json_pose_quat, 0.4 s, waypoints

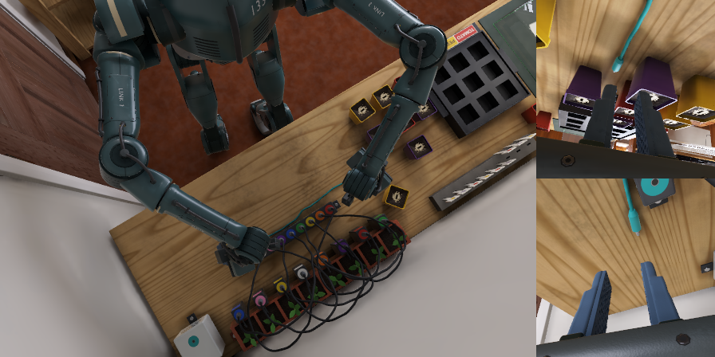R 585 -196 114, 1 -39 -92, 100 2 0, 30. L 490 272 103, -23 57 -79, -93 -37 1, 19. Base. Camera 563 -92 1040, -13 7 -99, 34 94 2
{"right": {"position": [0.585, -0.196, 0.114], "rotation": [0.142, 0.685, 0.701, -0.141], "gripper": 0.030}, "left": {"position": [0.490, 0.272, 0.103], "rotation": [0.179, -0.784, 0.530, 0.269], "gripper": 0.019}, "base": [0.000, 0.000, 0.000]}

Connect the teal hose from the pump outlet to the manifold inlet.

{"right": {"position": [0.601, -0.205, 0.052], "rotation": [0.212, 0.624, 0.730, -0.181]}, "left": {"position": [0.483, 0.310, 0.051], "rotation": [0.256, -0.717, 0.560, 0.327]}}
